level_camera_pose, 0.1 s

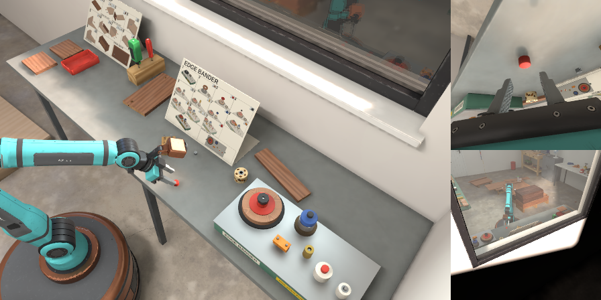R -189 1116 779, 60 79 12, -20 1 98, 48. Base. Camera 1175, 1 77 63, 100 -2 0
R453779445560579512480501598048 B500500500

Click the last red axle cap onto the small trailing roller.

R455786446560579512480500598048
